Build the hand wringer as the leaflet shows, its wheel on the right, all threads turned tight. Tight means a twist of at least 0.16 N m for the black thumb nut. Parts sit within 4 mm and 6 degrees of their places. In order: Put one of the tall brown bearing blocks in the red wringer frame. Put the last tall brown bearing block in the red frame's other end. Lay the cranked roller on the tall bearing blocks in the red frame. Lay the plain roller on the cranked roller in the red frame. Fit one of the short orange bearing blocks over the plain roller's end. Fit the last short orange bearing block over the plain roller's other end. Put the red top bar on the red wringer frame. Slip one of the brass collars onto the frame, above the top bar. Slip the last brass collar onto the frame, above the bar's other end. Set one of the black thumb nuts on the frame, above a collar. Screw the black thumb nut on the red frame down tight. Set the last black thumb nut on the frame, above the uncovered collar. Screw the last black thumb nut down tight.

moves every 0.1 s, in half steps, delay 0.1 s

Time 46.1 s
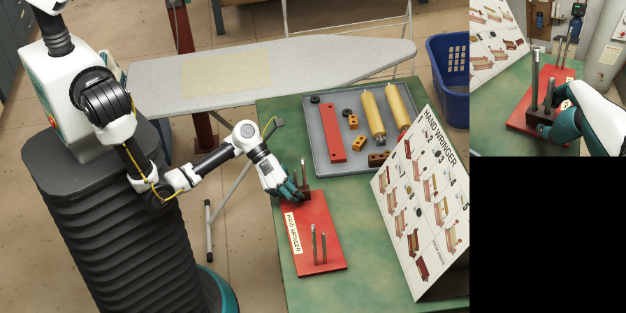C541 R497811554554584493510486402031t516524624i524570625m506570625r490543556l478541551e397790549

R498496502t499495500i500504500m500505500r500499504l501498505
Rt500498500r500497504
R492486503r500497504l500500502
R480470504r500499504l500501503
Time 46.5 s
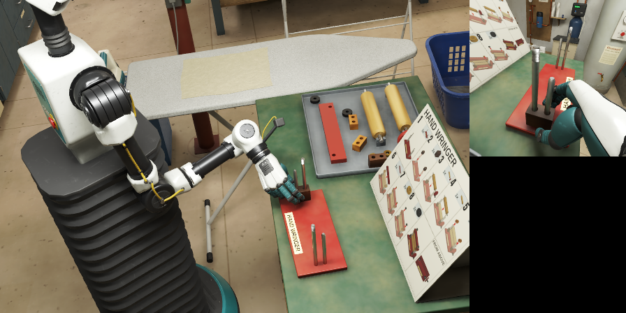C541 R496810554554584493510486402040t515519624i524575625m506574625r490540562l479539556e397790549

R470450504r500501503
R474454504r500500502l500500503
R486474503r500500502
hold
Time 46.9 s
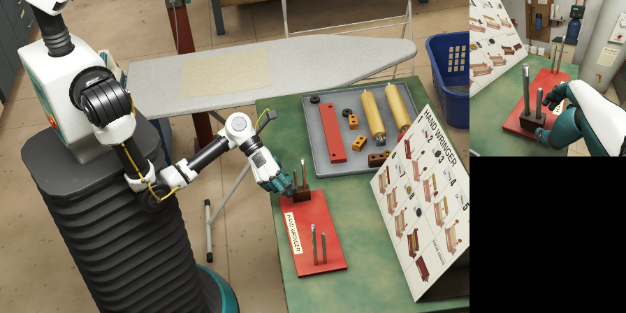C541 R492803555555584494510486402040t515519624i524575625m506574625r490540565l478539559e394790551

hold
hold
hold
R496472496498492502500
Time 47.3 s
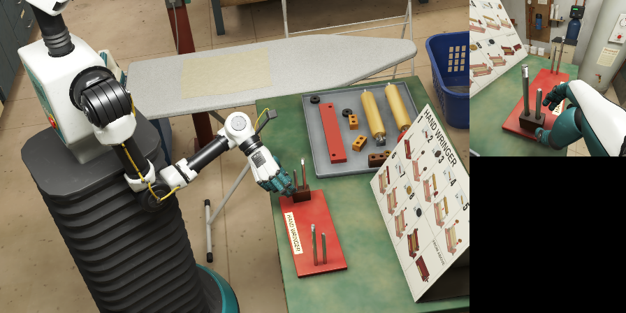C541 R492803555554584493510486402040t515519624i524575625m506574625r490540566l478539559e394790551

R493446490494482506500
R489412481493470511500
R486394477489464513500
R486382475489460513500
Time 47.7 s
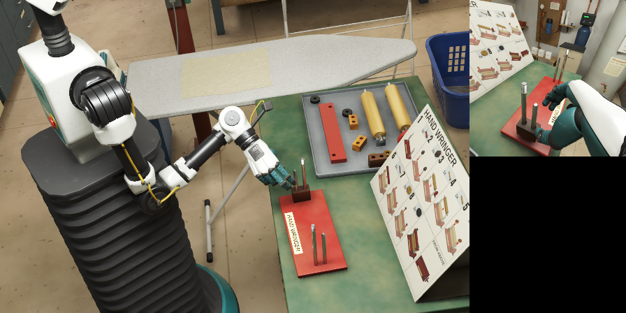C541 R490789552550587499528483406040t515519624i524575625m506574625r490540566l478539559e396790546

R486384477487460513500
R489398481487464511500
R489420487489472509500
R493454492494484504500
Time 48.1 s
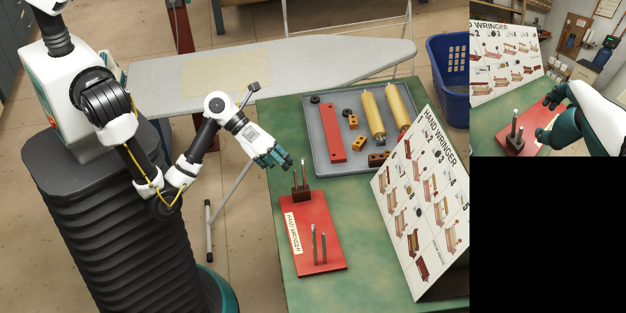C541 R488770547543590503551479417040t515519624i524575625m506575625r490540566l478539559e406789539

hold
R498496502
hold
hold
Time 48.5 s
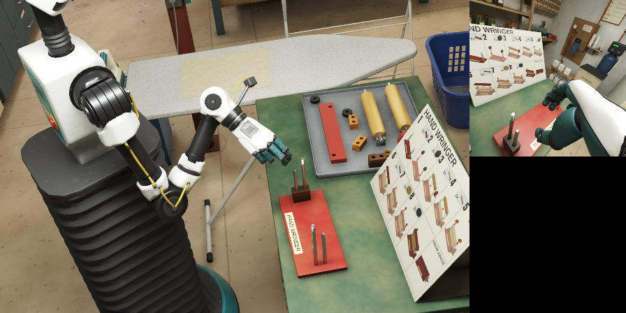C541 R487767547542591504554478418040t515519624i524575625m506575625r490540566l478539559e407788538

B503498500
B512492500
B524484501
B533478501
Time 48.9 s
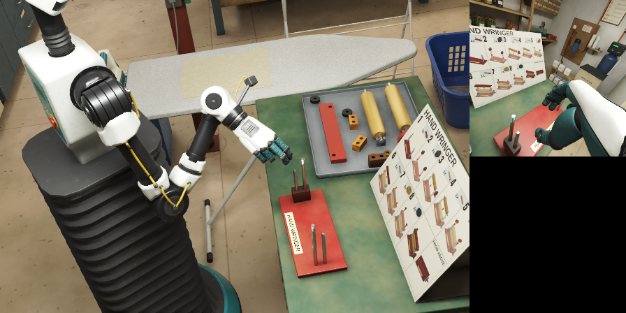C541 R489767547543590504553478418040t515519624i524575625m506575625r490540566l478539559e410788538

B535476501
B530479501
B518487501
hold
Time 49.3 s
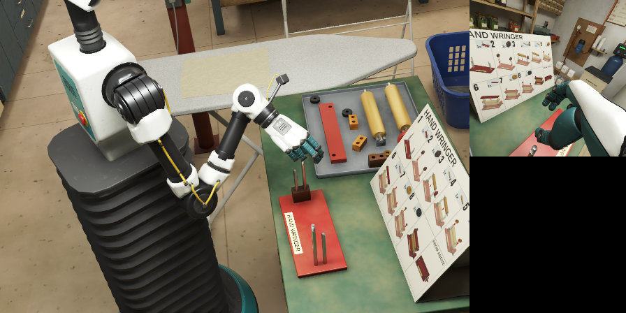C541 R510769547542591504554479419040t515519624i524575625m506575625r490540566l478539559e426788537

hold
hold
hold
hold
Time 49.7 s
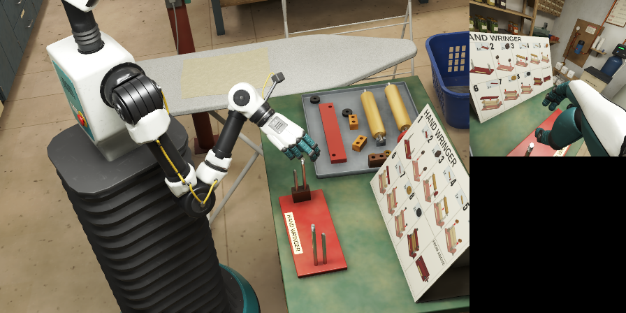C541 R506767547543590504554478419040t515519624i524575625m506575625r490540566l478539559e427788538

hold
hold
hold
hold
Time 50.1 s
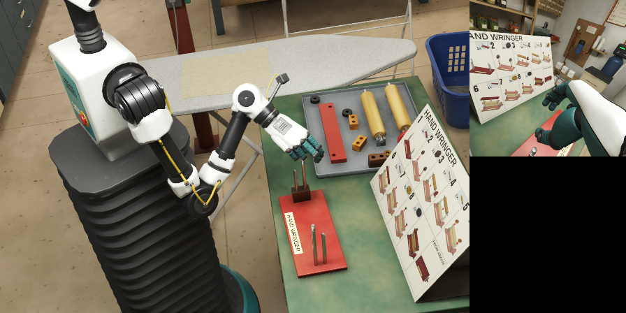C541 R508768547542591504554478419040t515519624i524575625m506575625r490540566l478539559e428788538

hold
hold
R515510513502508502500
R534524526504520504500
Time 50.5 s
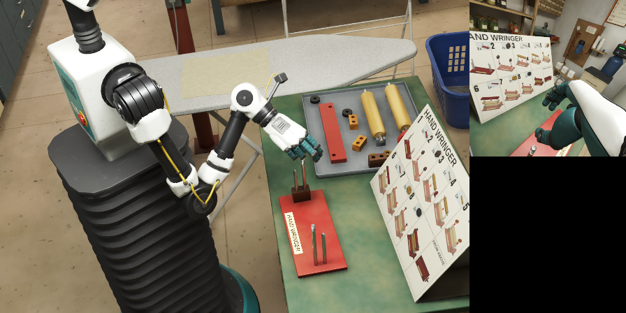C541 R508768548542591504553479418040t515519624i524575625m506575625r490540566l478539559e428788539

R555540546506532504500
R568550557508538503500
R579560566512540501500
R583564570514540499500
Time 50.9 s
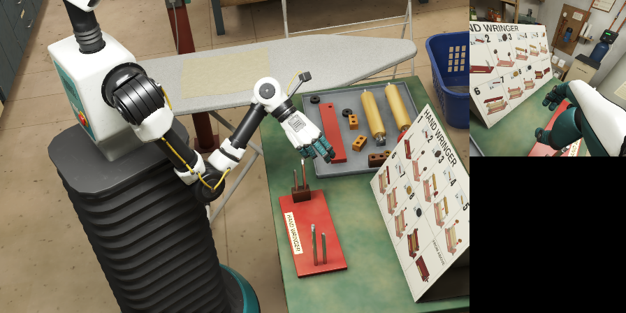C541 R519776556540592499535484408040t515519624i524575625m506575625r490540566l478539559e433787551

R584564574516536495500
R582562576517530489500
R578564577517522485500
R574564575515514483500
